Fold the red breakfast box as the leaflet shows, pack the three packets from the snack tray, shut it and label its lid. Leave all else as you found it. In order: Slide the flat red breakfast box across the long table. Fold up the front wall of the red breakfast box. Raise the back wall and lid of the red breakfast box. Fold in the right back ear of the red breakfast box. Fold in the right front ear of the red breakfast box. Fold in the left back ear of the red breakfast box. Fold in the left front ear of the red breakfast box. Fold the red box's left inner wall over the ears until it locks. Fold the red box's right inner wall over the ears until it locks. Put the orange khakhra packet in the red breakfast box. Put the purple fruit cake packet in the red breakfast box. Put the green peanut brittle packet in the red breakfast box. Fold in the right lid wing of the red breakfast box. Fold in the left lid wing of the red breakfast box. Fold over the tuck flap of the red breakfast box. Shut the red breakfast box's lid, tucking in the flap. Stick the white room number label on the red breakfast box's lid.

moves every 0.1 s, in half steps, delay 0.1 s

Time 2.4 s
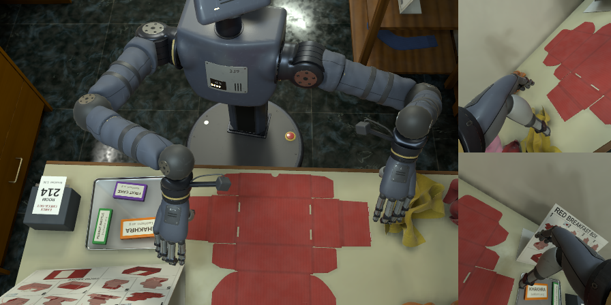C565 R458752313500600500479500402096t515488623i521606624m504606625r487607622l472604602e402727385 L577762339500600500521500598096t515512623i521394624m504394625r487393622l472396602e616767410

hold
R500496500 L500496500
R500484500e500484500 L500484500e500484500
R500468500e500468500 L500468500e500470500
R500456502e500458500 L500456502e500458500
R498448502e502454500 L498448502e502448500
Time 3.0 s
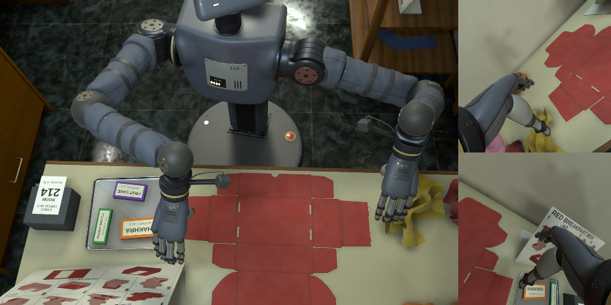C565 R458747313500600500479500402096t515488623i521606624m504606625r487607622l472604602e402724385 L577757339500600500521500598096t515512623i521394624m504394625r487393622l472396602e617764410

R500450500e502454500 L500450500e502448500
R500454500e502456500 L500454500e500454500
R500460500e500458500 L500460500e500460500
R500460500e500458500 L500460500e500460500
R500460500e500460500 L500460500e500460500
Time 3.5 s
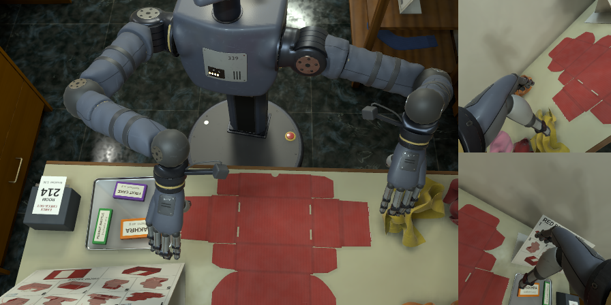C565 R458734313500600500479500402096t515488623i521606624m504606625r487607622l472604602e402711385 L577744339500600500521500598096t515512623i521394624m504394625r487393622l472396602e617750411

R500460500e500460500 L500460500e500462500
R500460502e498460500 L500460500e500462500
R500466502e496462500 L500466500e498468500
R498478500e496472500 L498478500e498480500
hold
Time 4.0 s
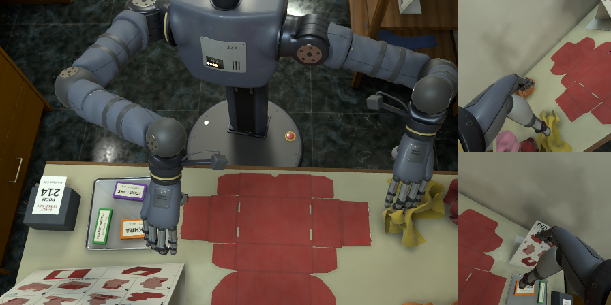C565 R458723313500600500479500402096t515488623i521606624m504606625r487607622l472604602e402700385 L577734339500600500521500598096t515512623i521394624m504394625r487393622l472396602e617740411

hold
hold
hold
L500498502
L500498502 B500500498
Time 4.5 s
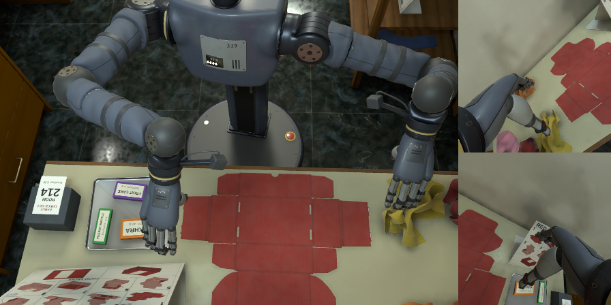C565 R458723313500600500479500402096t515488623i521606624m504606625r487607622l472604602e402699385 L577733339500600500521500598096t515512623i521394624m504394625r487393622l472396602e616739410

B500500489
B500500474
B500500458
R492500501 L494498499 B500500445
L494498499 B500500437
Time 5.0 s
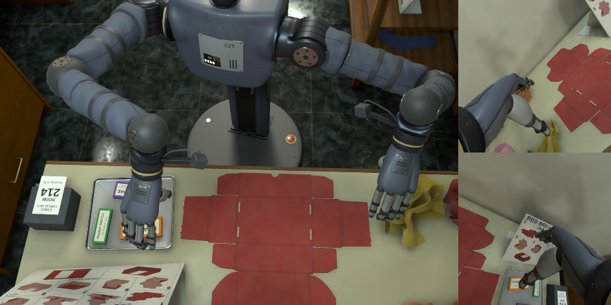C565 R445723316500600500470500405096t515488623i521606624m504606625r487607622l472604602e396699391 L565733332500600500530500595096t515512623i521394624m504394625r487393622l472396602e612739401

L496498500 B500500432
B500500431
B500500434
B500500442
B500500453
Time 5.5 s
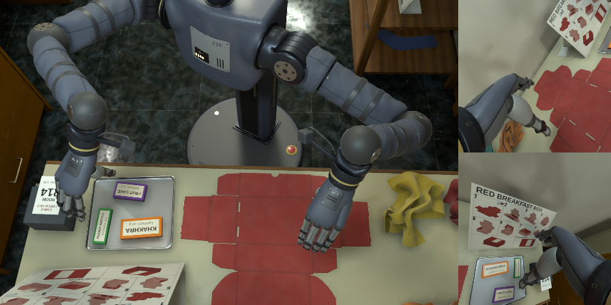C565 R409723332500600500447500415096t515488623i521606624m504606625r487607622l472604602e381699416 L529733316500600500553500585096t515512623i521394624m504394625r487393622l472396602e593738372

B500500466
L504500500 B500500482
R504498498 B497500495
L506500501 B487500501
R506498501 B472500501
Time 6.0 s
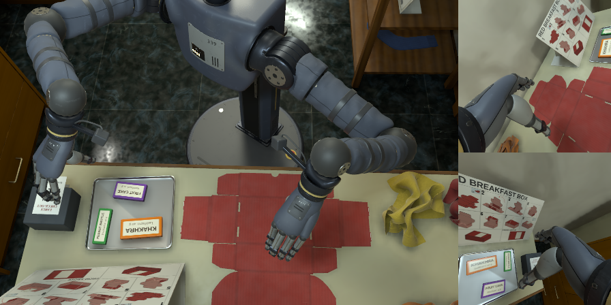C565 R398724340500600500440500420096t515488623i521606624m504606625r487607622l472604602e377699428 L517733314500600500560500580096t515512623i521394624m504394625r487393622l472396602e583739361

B459500501
B449500500
B443500500
B441500500
B443500500
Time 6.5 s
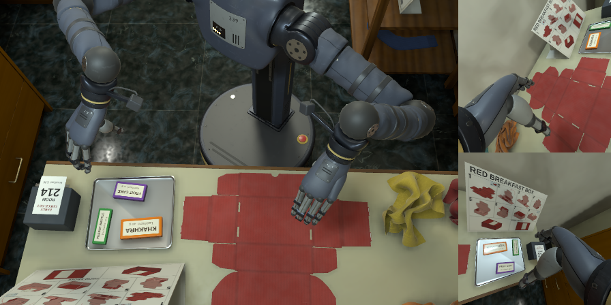C565 R414723360500600500440500420096t515488623i521606624m504606625r487607622l472604602e391699446 L533733335500600500560500580096t515512623i521394624m504394625r487393622l472396602e597739380

B449500500
B458500500
B470500500
B485500500
L495504493 B496500504
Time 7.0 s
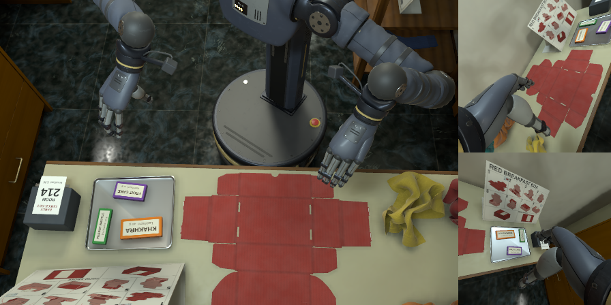C565 R429723379500600500440500420096t515488623i521606624m504606625r487607622l472604602e406699466 L547733354500600500560501580096t515512623i521394624m504394625r487393622l472396602e612739400

B501500514
B501500528
L506498503 B500500542
R508496503 B500500553
R506498501 B500500562
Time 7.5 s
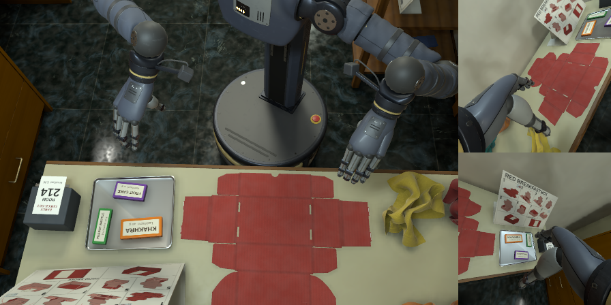C565 R440723371500600500448500415096t515488623i521606624m504606625r487607622l472604602e410699459 L561733357500600500552500585096t515512623i521394624m504394625r487393622l472396602e620739408

B500500569
R500500498 L500500500 B500500573
B500500573
B500500572
B500500568
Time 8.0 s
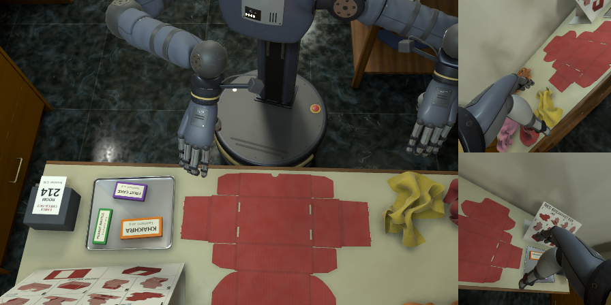C565 R479723355500600500472500404096t515488623i521606624m504606625r487607622l472604602e425699432 L599733373500600500528500596096t515512623i521394624m504394625r487393622l472396602e641740438

B500500561
R496500500 B500500551
B500500541
B500500528
R496500500 L496500498 B500500514
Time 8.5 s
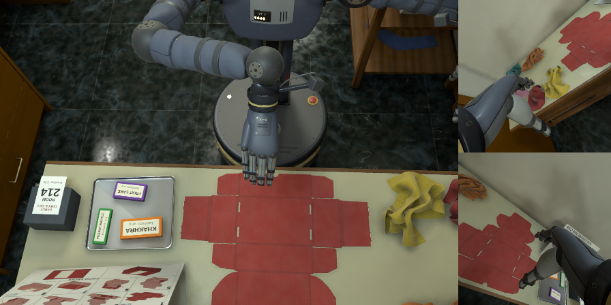C565 R509723350500600500492500400096t515488623i521606624m504606625r487607622l472604602e442699414 L623733393500600500508500600096t515512623i521394624m504394625r487393622l472396602e652740466

R494500499
hold
hold
L500500500
hold
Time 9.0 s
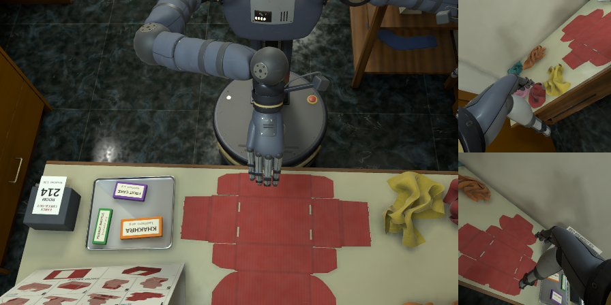C565 R510723350500600500493500400096t515488623i521606624m504606625r487607622l472604602e444699412 L624733394500600500507500600096t515512623i521394624m504394625r487393622l472396602e653739470

hold
hold
hold
R504502500500500496500
R510506503503500490500
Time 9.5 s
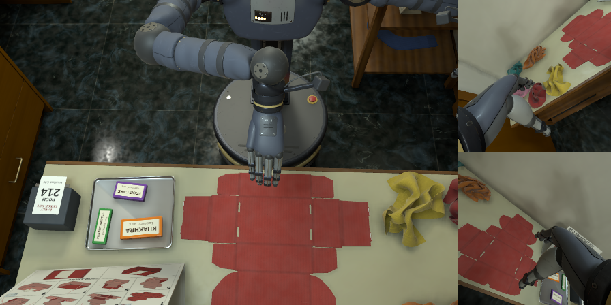C565 R511723350500600500493500400096t515488623i521606624m504606625r487607622l472604602e444699412 L624733393500600500507500600096t515512623i521394624m504394625r487393622l472396602e653739469

R518512506506502482500e492508499
R529518509509504473500e488512499
R539520512514506461500e486520497
R547520516519508451500e482524496
R552516523523510444500e476530498
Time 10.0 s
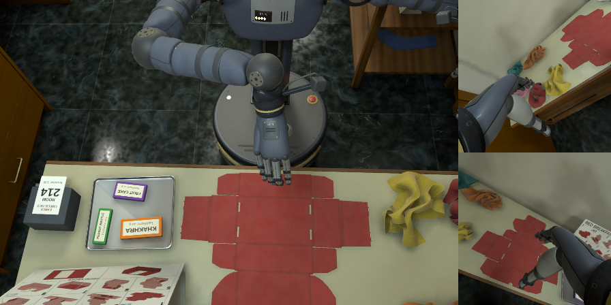C565 R519727353526596508491511401096t515488623i521606624m504606625r487607622l472604602e442702412 L624733393500600500507500600096t515512623i521394624m504394625r487393622l472396602e653739469

R558508527530514436500e474536498
R558500529539520429500e474538498
R555488531547524422500e470544499
R549476531556528417500e464550503
R538462528566530416500e461550506
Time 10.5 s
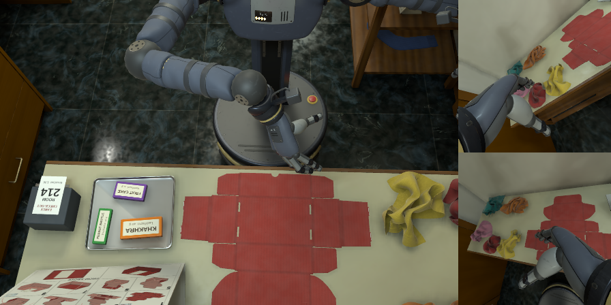C565 R537725361581553525494550414096t515488623i521606624m504606625r487607622l472604602e435712411 L624733393500600500507500600096t515512623i521394624m504394625r487393622l472396602e653739469

R522450518578532413500e465552507
R505442507588534412500e461556512
R485440493596534412500e458556516
R464444477605532411500e460556518
R443456463611528412500e464560521
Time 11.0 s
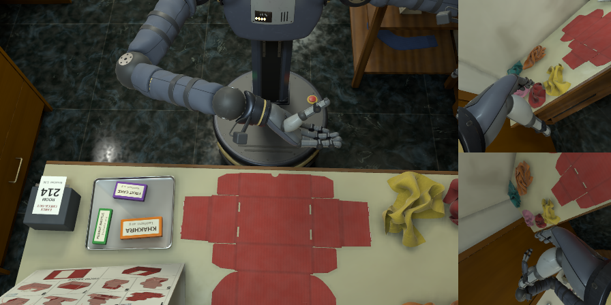C565 R540707362592462499536589471096t515488623i521606624m504606625r487607622l472604602e425726414 L624733393500600500507500600096t515512623i521394624m504394625r487393622l472396602e653739470

R426474451613526412500e466558523
R415494442615524412500
R407518439615522412500
R401538443612520414500
R400560449610518414500
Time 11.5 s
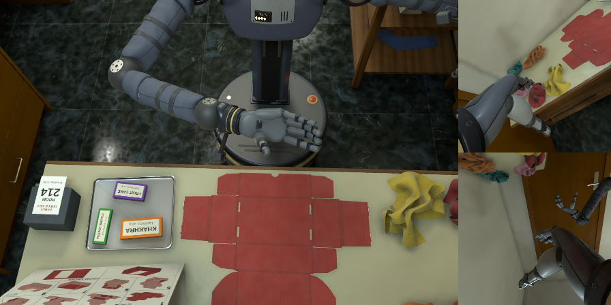C565 R516705344537449423593526528096t515488623i521606624m504606625r487607622l472604602e415740421 L624733393500600500507500600096t515512623i521394624m504394625r487393622l472396602e653739469

R404578457604520415500
R411590468598520421500e473538536
R419596481589522424500e471528535
R426598493583524429500e475526534
R435596504576524435500e479522530
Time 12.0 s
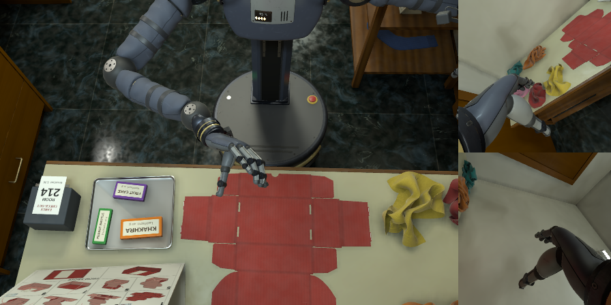C565 R490731334506523403579440491096t515488623i521606624m504606625r487607622l472604602e406750431 L624733393500600500507500600096t515512623i521394624m504394625r487393622l472396602e653739469

R445590513568524442500e481518528
R454586518559524449500e483518527
R462574521550524456500e486514523
R470562521542520464500e488510519
R476552520535516473500e490508517
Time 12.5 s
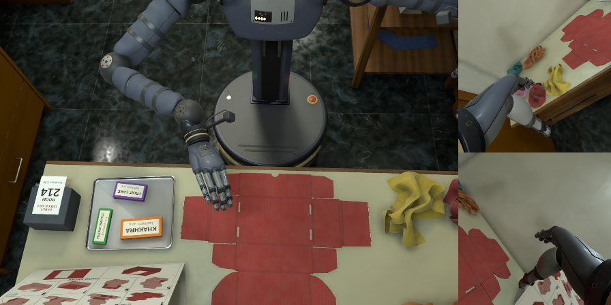C565 R477756340511569428536430438096t515488623i521606624m504606625r487607622l472604602e401756439 L624733393500600500507500600096t515512623i521394624m504394625r487393622l472396602e653739469

R482540518526514480500e493504511
R487524513517510488500e495502508
R493512505509506493500e498502504
R498504502
R500502500502500500500
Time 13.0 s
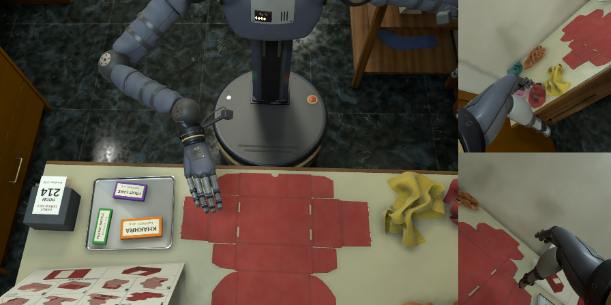C565 R473764343516579440520438424096t515488623i521606624m504606625r487607622l472604602e399757442 L624733393500600500507500600096t515512623i521394624m504394625r487393622l472396602e653739469

hold
hold
hold
Le498508496
Le495514486
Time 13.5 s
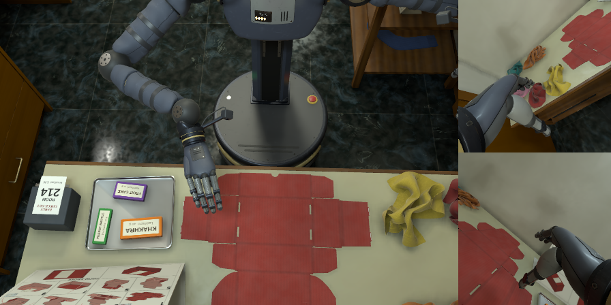C565 R473764343516579441520439424096t515488623i521606624m504606625r487607622l472604602e399757442 L624733393500600500507500600096t515512623i521394624m504394625r487393622l472396602e653739469

Le494516481
R498502498502500500500t500508501i500492501m500492500r500492500l500494503 L493506489t500492501i500508501m500508500r500509500l500506503
R495506491508502503500t500512501i500488501m500488500r500488500l500491505 L478518474t500489501i500512501m500512500r500512500l500509505e501488494
R493510489512502503500t500512501i500487501m500488500r500488500 L467524465502502500500t500488501i500513501m500512500r500512500e504476496
R495508489510502501500t500512500i500489500m500488500r500488500l501494503 L465524461t500488500i500511500m500512500r500512500l501506503
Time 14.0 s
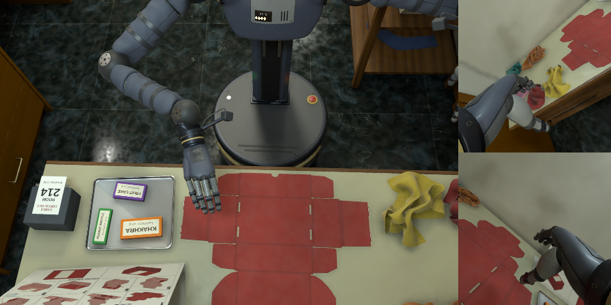C565 R473765342514581444520442421084t515497624i521595626m504597625r488597622l472598606e400756441 L621736390500600501507499600084t515503624i521405626m504403625r487403622l472402606e652740467

R495508491510502501500t500505500i500499500m500498500r500494500l501495502 L469524463500502500500t500495500i500501500m500502500r500506500l501505502e506456503
R496504496508502503500t500511500i500496500m500497500r500494500l501493502 L473524467t500490500i500505500m500503500r500506500l501507502e499486486
R495508491510504503500t500505500i500496500m500495500r500495500l500496501 L466528459500502500500t500495500m500505500r500504500l500504501e485532446
R492516481518504504500i500496500m500495500r500496500l500496501 L451538439502504500500i500504500m500505500r500504500l500504501
R488520475524504504500i500497500m500495500 L439546426502504500500i500503500m500505500
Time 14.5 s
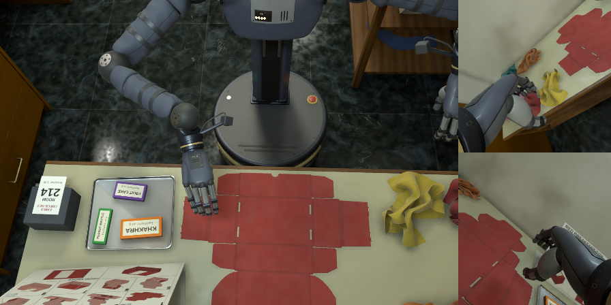C565 R471767340512587452519450415062t515510624i521587626m504588625r488586622l473589609e401754438 L612743379500600502509498600063t515491624i521413626m504412625r488414622l473411609e651736462

R486522475528506505500t500511500i500495500 L435550426502504500500t500489500i500505500
R486520477526506504500t500499500i500499500l500499500 L436548428500504500500t499500500i500501500l500501500
R488520479526506504500t500498500 L440548430500504500500t500502500
R488520477526506504500i500501500 L440548428i500499500
R486520475526506504500 L439548426500504498500
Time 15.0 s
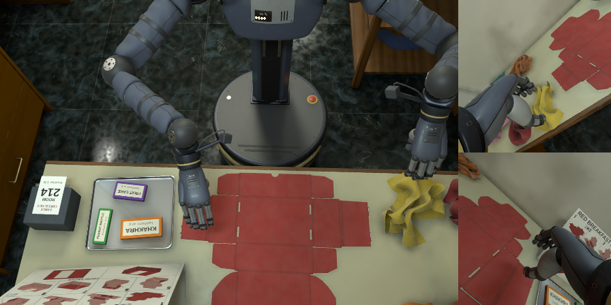C565 R467774334506597475516474405059t515511625i521584626m504585625r488585622l473587609e406749430 L594757359500600504513496599059t515489625i521416626m504415625r488415622l473413609e638750438

R486522475528508505500 L438550428
R486522477526508506500 L438550428502504500500
R488526479524506506500 L438548428
R490532483520504504500 L440548428500504500500
R491538487516502501500 L440550428500504500500
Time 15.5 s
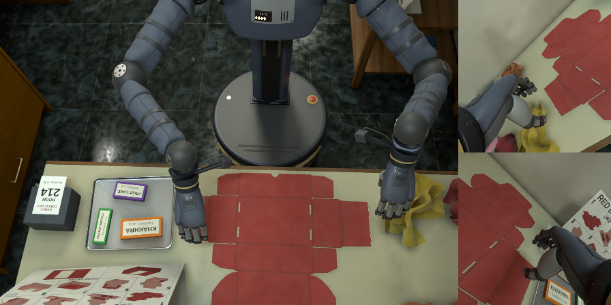C565 R464781329501600498510498401060t515510624i521584626m504585625r488585622l473587609e416745422 L577770339501600506516494599060t515491624i521416626m504416625r488415622l473413609e621756422

R493542489512502503500 L438548428500504500500
R495542491508502503500 L446556435
R498534496504502500500 L458570450500502500500
R500528500 L475576470
R502524502 L491566487
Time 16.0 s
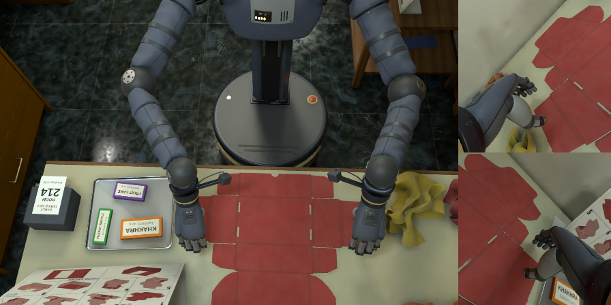C565 R462791327500600507509507401060t515510624i521584626m504585625r488585622l473587609e422747419 L563786322502600508519492598060t515491624i521416626m504416625r488415622l473413609e603758412

R500520502 L502548500
L504522502
hold
hold
hold
R502516502 L500516502
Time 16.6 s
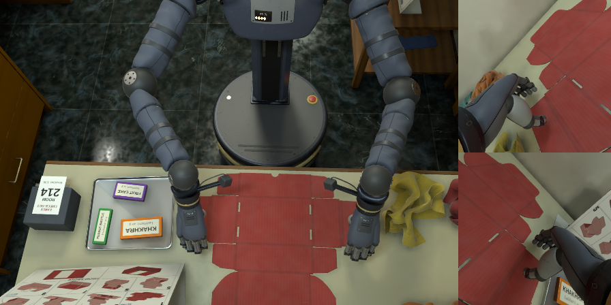C565 R462795327500600507509507401060t515510624i521584626m504585625r488585622l473587609e422749419 L562795322502600507519493598060t515491624i521416626m504416625r488415622l473413609e601761413

R502532504 L500534504
R500536504e498510504 L500536504
R498524502 L500524502
R500510500 L500512502
R500510502 L502510502
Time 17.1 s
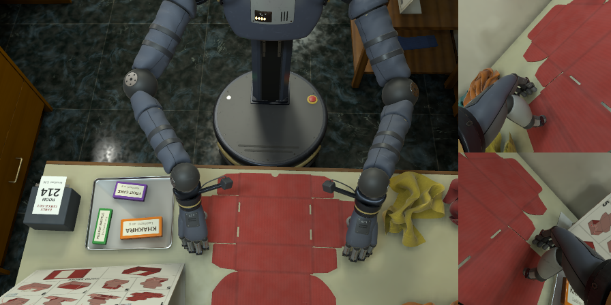C565 R462800328500600506509506401059t515510624i521584626m504584625r488585622l473587609e422751420 L562800322501600506519494598060t515491624i521416626m504416625r488415622l473413609e601764414

R500510500
hold
R500508502
R499506510 L501506508
R500502520 L502502518
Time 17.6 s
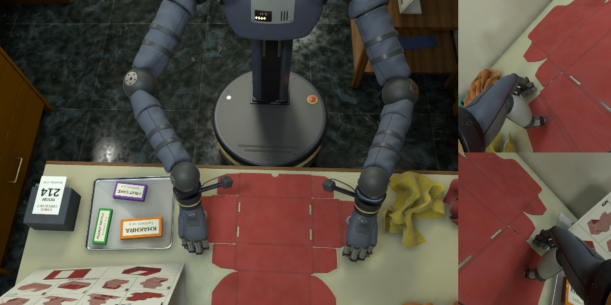C565 R462800328500600506509506401060t515510624i521585626m504585625r488585622l473587609e422751420 L562800322501600506519494598060t515491624i521415626m504415625r488415622l473413609e601765414

R501500534 L501500532e525504514
R502498546502502500500m500499500 L502500542502502498500
R503498558502502500500i500499499 L503500551i501502499
R504498563502502500500 L503500555502502500500
R504500565 L503498556
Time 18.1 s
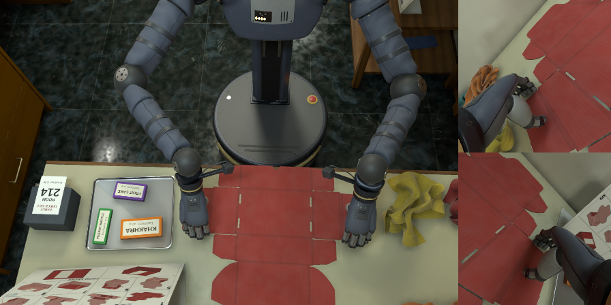C565 R463800340500600506507506400060t515510624i521584625m504584625r488585622l473587609e414753425 L563800333502600506520494598060t515491624i521416625m504416625r488415622l473413609e608767419

R504500565502502500500 L503498558502502500500
R502500566i500500501 L502500560502504500500i499500501
R502502564500502500500e467498529 L502502560
R504502565500502500500 L503502558500502500500
R504502565502502500500 L503502556502502500500
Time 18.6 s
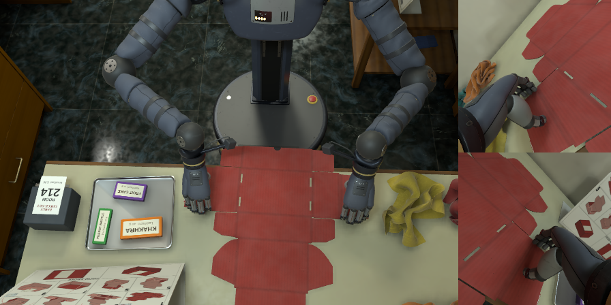C565 R464800357500600506505506400060t515510624i521585625m504585625r488585622l473587609e404754434 L564800349502600506522494597060t515491624i521415625m504415625r488415622l473413609e617770428

R503502556 L503502551502502500500
R502502544502502500500 L502502540502502500500
R502502526 L500502524
hold
hold
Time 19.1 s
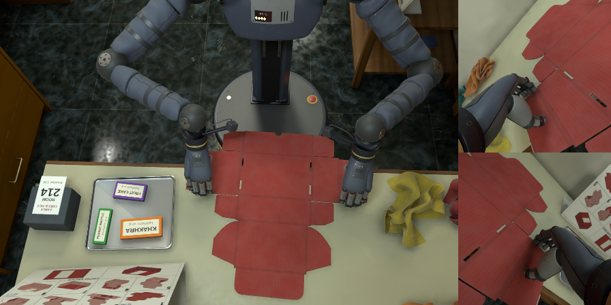C565 R464800369500600506504506400060t515510624i521585626m504585625r488585622l473587609e399754440 L564800359502600506523493597060t515491624i521415626m504415625r488415622l473413609e624771435

Lm500501500
L500498500
L498480498500504500500
R500498500i500499499 L490460495500510500500
R500478502 L471468489500526502500
R505456507498496498500 L449486483498542502500
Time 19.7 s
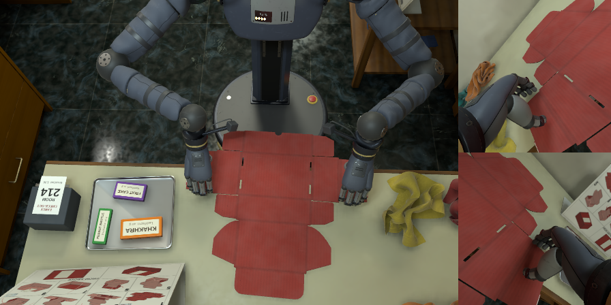C565 R464799369500600507504507400059t515510624i521584625m504584625r488585622l473587609e399754440 L563795358502600506529493595060t515491624i521416626m504416625r488415622l473413609e623770434

R527460531485482493500i500501500 L439498482498552502500
R549480561473468487500i500501501 L437500482498554502500
R559492576469460483500 L437500482498554504500
R563498580468458481500e468508559 L437500482498554504500
R565502580468458481500 L438502480498556504500
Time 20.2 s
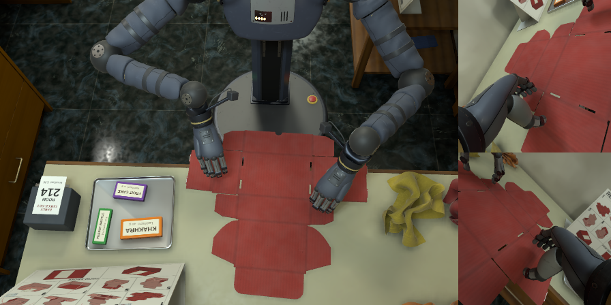C565 R476792382510599488528486405060t515510624i521585626m504584625r488585622l473587609e394754448 L546794354502600504571495570060t515491624i521416626m504416625r488415622l473413609e615769425

R565502580468458481500 L438502480498556502500
R563500578466458481500 L439502482498554502500
R563500578466458481500 L439500482498554504500
R563504578467458483500 L439500482498554504500
R562512570467462483500 L441504483496552502500
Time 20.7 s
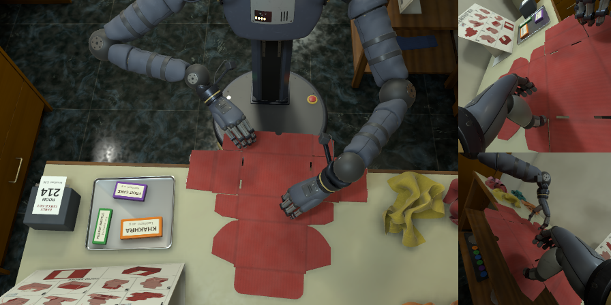C565 R494792403536587466556451433060t515510624i521584626m504584625r488585622l473587609e388759463 L529795348501600502597498525060t515491624i521416626m504416625r488415622l473413609e599765414

R557540539475484486500 L455520486496540502500
R550562503485508491500 L473536491498526502500
R537542471493514493500 L490542495500512500500
R523504452496508498500 L498538498
R508464455 L502530498i500499500m500499500
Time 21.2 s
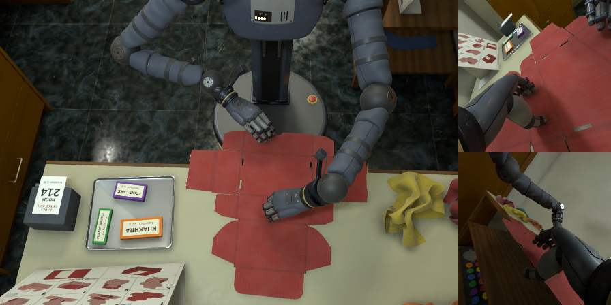C565 R508801405545577455554436445060t515510624i521584626m504584625r488585622l473587609e398779473 L520800346499600500600501498059t515491624i521417626m504417625r488415622l473413609e585762408

R501438464500502500500e491468443
R497426466 L504530498m500498500
R497424464t495507500 Li501498500
R495424463t494508500 Lt500498500i501497500
R495424463t494508500 Lm500498501
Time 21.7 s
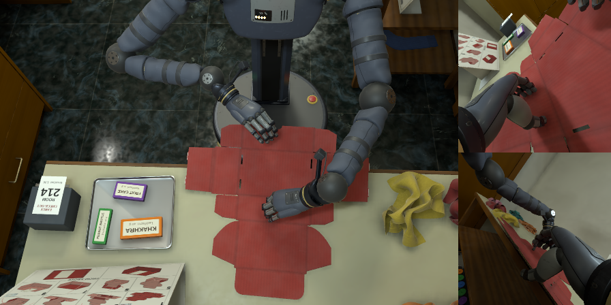C565 R508783398545576454553436445063t518506624i521584626m504584625r488585622l473587609e398772460 L520800346500600499600500498060t515492624i521417625m504416625r488415622l473413609e584762408

R494428455
R495432449t496505500
R493436445t497503500 Lt499498501i501497501
R493440443t498502500
R495450447t499501500e499450466
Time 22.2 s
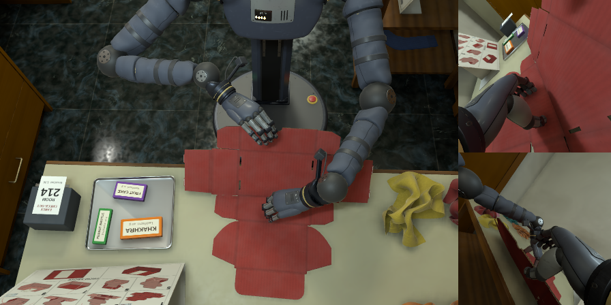C565 R507764386545577454553436445057t513512624i521584626m504584625r488585622l473587609e397760447 L520800345500600499600500499060t515491624i521417625m504416625r488415622l473413609e584762408

R496462455t500501500 Lt499498500
R497478472t500501500 Li501497500
Rt500501500
Rt500501500 Li501496500
Rt500501500 Lm499499501
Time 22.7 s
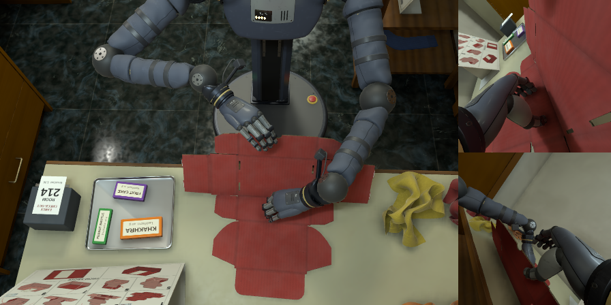C565 R506757379545577454553436445059t514510625i521584626m504584625r488585622l473587609e397751441 L520800345500600499600500499060t516491624i521416625m504415625r488415622l473413609e584762408

Rt500501500 Lt498498500i502496500
Rt500501500 L500504496500500500500
hold
Rt500501500 Li500499500
Li499502500
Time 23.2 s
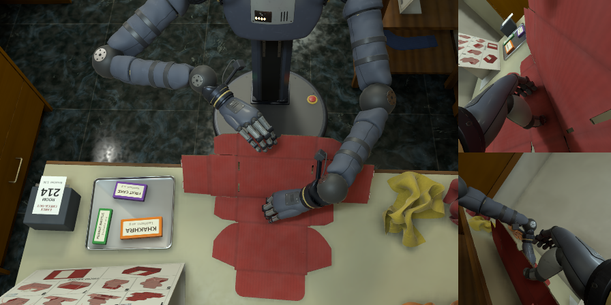C565 R506757379545577454553436445060t514509625i521584626m504584625r488585622l473587609e397752441 L520800345500600499600500498061t515490624i523413625m503415626r488415622l473413609e584762408

Li499503500m500499500
L500500500i499503500
Lt500499500m501500500
hold
Rt500502499 Lt501500500
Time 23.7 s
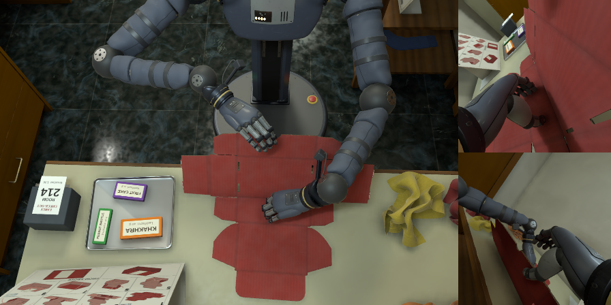C565 R506757379545577454553436445060t515509625i521584626m504584625r488585622l473587609e397751441 L520800345500600499600500499060t514490624i521415625m504415626r488415622l473413609e584762408

L500500500
hold
Rt500502500
Lt501501500
Lt501502500i500499500m500499500r500499500l500498500
R501514512 Lt501512500i500490500m500491500r500490500l500494498
R499532530500498500500 Lt501517499i500485499m500488499r500488500l500492497
